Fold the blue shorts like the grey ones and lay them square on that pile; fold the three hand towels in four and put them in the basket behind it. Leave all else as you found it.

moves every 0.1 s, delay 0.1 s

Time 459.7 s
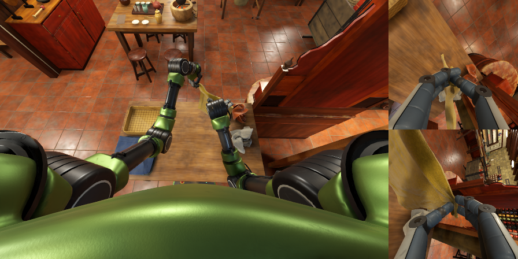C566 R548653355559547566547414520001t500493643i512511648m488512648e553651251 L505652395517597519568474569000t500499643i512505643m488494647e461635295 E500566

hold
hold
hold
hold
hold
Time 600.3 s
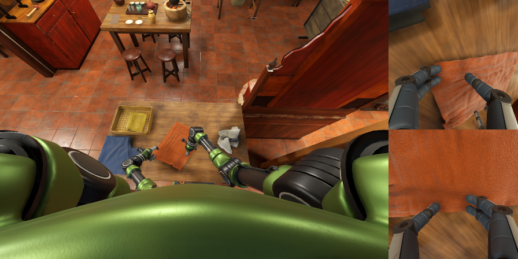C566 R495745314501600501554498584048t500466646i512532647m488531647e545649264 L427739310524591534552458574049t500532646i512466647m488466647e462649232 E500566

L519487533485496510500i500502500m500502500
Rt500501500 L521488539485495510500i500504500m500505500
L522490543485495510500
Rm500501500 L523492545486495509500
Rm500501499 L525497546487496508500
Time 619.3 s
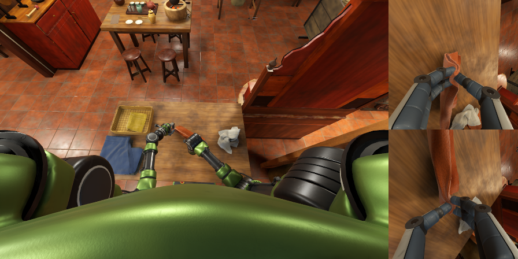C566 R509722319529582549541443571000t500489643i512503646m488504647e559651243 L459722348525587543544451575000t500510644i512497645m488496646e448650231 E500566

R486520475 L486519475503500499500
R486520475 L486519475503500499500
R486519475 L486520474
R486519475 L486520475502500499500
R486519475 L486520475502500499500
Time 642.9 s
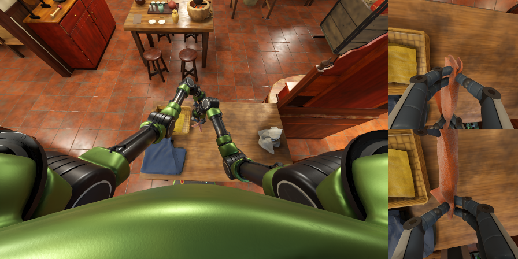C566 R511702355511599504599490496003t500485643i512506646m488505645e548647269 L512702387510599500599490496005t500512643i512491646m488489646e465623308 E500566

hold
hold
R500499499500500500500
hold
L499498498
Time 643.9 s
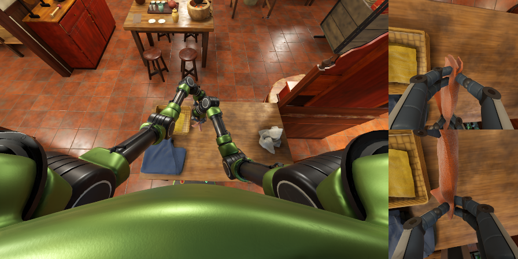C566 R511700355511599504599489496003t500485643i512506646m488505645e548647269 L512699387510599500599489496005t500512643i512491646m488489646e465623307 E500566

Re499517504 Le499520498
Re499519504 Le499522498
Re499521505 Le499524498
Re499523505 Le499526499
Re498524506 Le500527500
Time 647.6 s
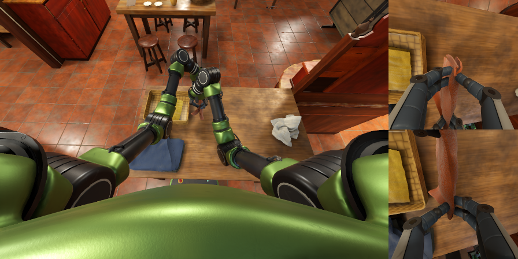C566 R509658358521598504598479496003t500486643i512506646m488505645e541641284 L510658389521598499598479497004t500512644i512491646m488489645e461625308 E500566

R471503502 L471503503500500496500
R469500502 L470500502500500497500
R469499502501500499500 L470499502500500497500
R469499501501499499500 L470499502500499497500
R469499501500499498500 L470499502
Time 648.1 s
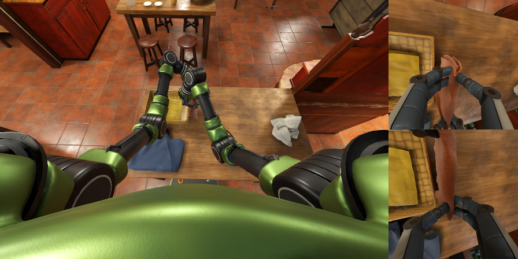C566 R498660359526596504596474495003t500486643i512506646m488505645e535639287 L499660391527596499596473497004t500512644i512491646m488490645e455626307 E500566

R469500501 L469500501500499498500
R469501500500500499500 L470501501500500498500
R470502500 L470503501500500497500
R470503499500500499500 L470504500
R470505500 L471505500500500498500
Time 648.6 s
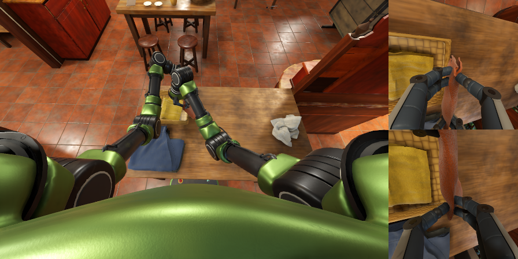C566 R486661360529596504596471496003t500486643i512507646m488505645e529635289 L486661392531595499595469497004t500512644i512491646m488490645e449627307 E500566

R470507499 L471507500500500498500
R471509500501500499500 L472509500500500497500
R472511499 L473511500500499497500
R473512499 L473512500500499497500
R473512499 L474512499500500497500
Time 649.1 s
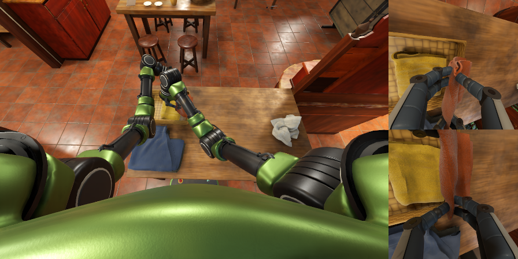C566 R474664361531595504595470495003t500486643i512507646m488505645e522631291 L474664393534594499594466497004t500512644i512491645m488490645e443627307 E500566

R474513499500500499500 L474513500500500497500
R473513499 L474513500500500497500
R474514499500499499500 L474514500500500497500
R474515499500499499500 L475515500500500497500
R475515499 L475515500500500497500
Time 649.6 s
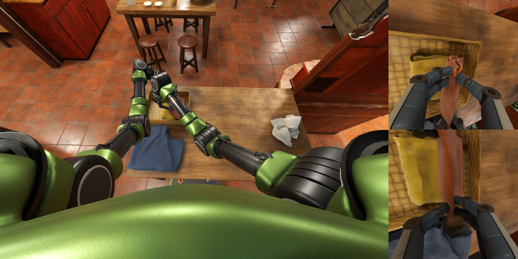C566 R463670361532595504595468495003t500486643i512507646m488505645e516627292 L463670393538592499592462497004t500512644i512491645m488490645e437626307 E500566

R475515499500500498500 L476516500500499497500
R475516498 L476516499500499497500
R475516498500500498500 L476516499500499497500
R475517498 L476516499500500496500
R476516499500500499500 L477516500500500496500
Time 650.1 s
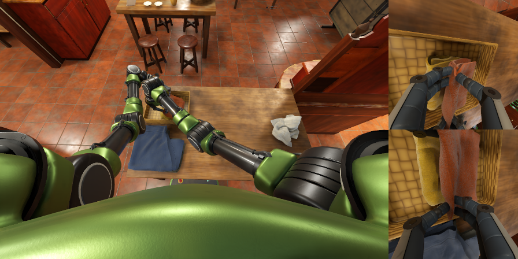C566 R451677361535593503593465495003t500486643i512507647m488506645e507619295 L452677393543590499590457497004t500512644i512491645m488490645e431622310 E500566

R480514499500500499500 L480514500500500496500
R484511498 L485511499
L492506499m500523489
L497502498
R500500498
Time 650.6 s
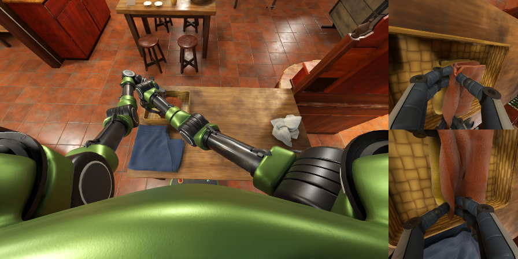C566 R444682361537593503593463495003t500486643i512507647m488506645e502612298 L445683393547588499588453497004t500512644i512491645m488490645e427617314 E500566

hold
hold
hold
R499499497m500478487 L500498499
R498498497501499501500t500523489i500480489m500484491 L499497499499500500500t500476487i500518491m500517492
R496498496t500506498i500499497m500502498 L498496498t500495496i500501497m500501498
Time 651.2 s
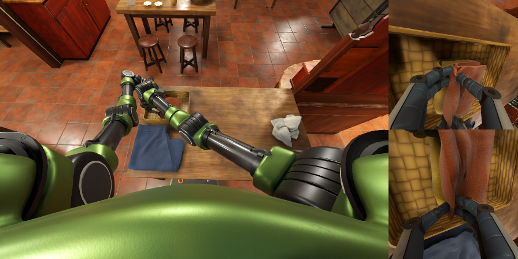C566 R444683361537593503593463495003t500486643i512507647m488506645e501611298 L445683393547588499588453497004t500512644i512491645m488490645e426616314 E500566

R496498495501499502500t500488502i500517500m500519501 L498496498t500513501i500484501m500485502
R496498495t500483503i500521500m500522501 L498496498t500518502i500480502m500481502
R497497496500500502500t500481503i500522500m500522501 L497496499t500520502i500479501m500480501
R497497497500500502500t500489501i500513500m500512500 L497496498t500512501i500488500m500489500
R497497497t500497500i500504500m500504500 L497497498500500501500t500503500i500496500m500497500
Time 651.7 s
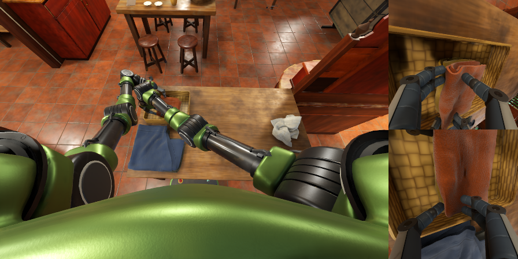C566 R442682360535594505594465496036t500472646i512525647m488525646e501612297 L443682393547588498588453498036t500527645i512474647m488474647e425615315 E500566

R497497497501500502500t500501500 L497497498
R497496497 L497496499
R497496497 L497496499i500501500
R497496497m500499500 L497496499500500501500t500499500
R496496497500500501500 L497496498
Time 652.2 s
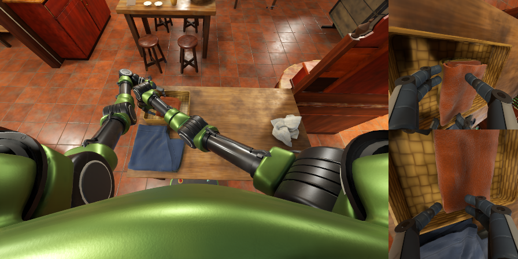C566 R440681359533594505594467495043t500470646i512529647m488530646e501613296 L441681393546589498589454498043t500531645i512470647m488471647e424614315 E500566

R497497497500500502500 L497496498
R497497497 L497496498
R498497497 L497496498
R498497498501500501500
hold
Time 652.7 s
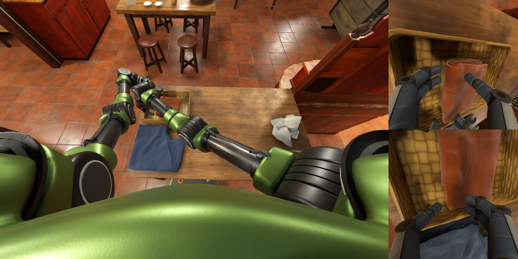C566 R438680358531595505595469495042t500470646i512529647m488529646e501613296 L439680393546589498589454498042t500530645i512470647m488471647e424614315 E500566

hold
hold
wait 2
R502498498
L502498497
hold
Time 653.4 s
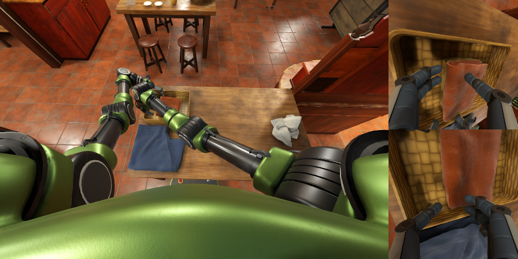C566 R438680358531595506595469495042t500470646i512529647m488529646e501613295 L439680393546589498589454498042t500530645i512470647m488471647e424614315 E500566

hold
L501498498
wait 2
R502498499 L501497498
R502494499e499491502 L501493498e500492503
R502488499e499485502 L501487498e500485503
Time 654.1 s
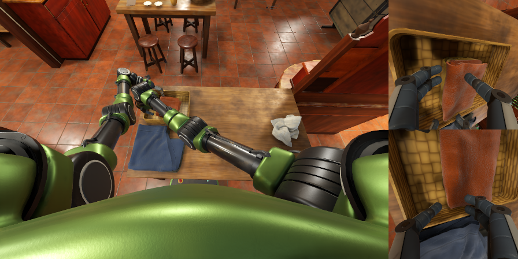C566 R438680358531595506595469495042t500470646i512529647m488529646e501614295 L439680393546589498589454498042t500530645i512470647m488471647e424615314 E500566

R501481499e498477503 L501480498e499477503
R501474498e498473502 L501474498e500473503
R501468498e499471502 L502468498e500472501
R501466498e499470502 L502465498e500471501
R502467499e499469502 L502466498e500470501
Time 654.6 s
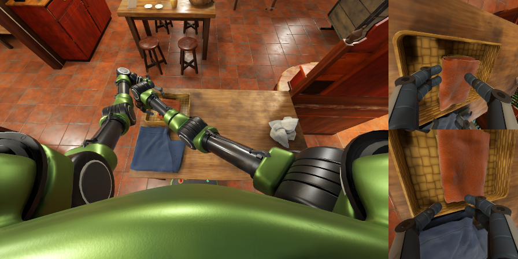C566 R438679358531595506595469495042t500470646i512529647m488529646e501615295 L439679393546589498589454498042t500530645i512470647m488471647e424616314 E500566

R502469499e499468502 L501468498e500469502
R502470499e498468503 L501470498e499468503
R501471499e498468502 L501471498e499468503
R501471498e498469502 L501471498e499468503
R501470498e498469502 L501470498e499469503
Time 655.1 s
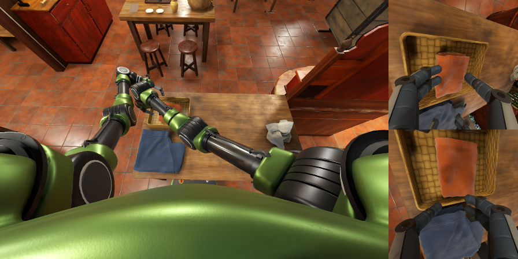C566 R438678358531595506595469495042t500470646i512529647m488529646e501615295 L439678393546589498589454498042t500530645i512470647m488471647e424617314 E500566

R502471498e499469502 L501471498e499468503
R502472499e498468503 L501472498e499467503
R502471499e499468503 L501471498e499468503
R501471499e498468503 L501471498e499468503
R501472498e498469502 L502471498e499468503
